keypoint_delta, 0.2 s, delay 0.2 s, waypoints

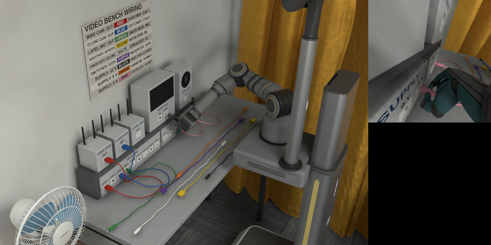R -24 1145 1800, -47 83 30, 54 0 84, 1, tips 14 29 90, 15 47 91, 6 38 52. Base. Camera 1174, 0 52 85, 100 0 0

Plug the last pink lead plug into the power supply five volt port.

R491499504502500504497500497t503513494i503487492m500500500 B500500500
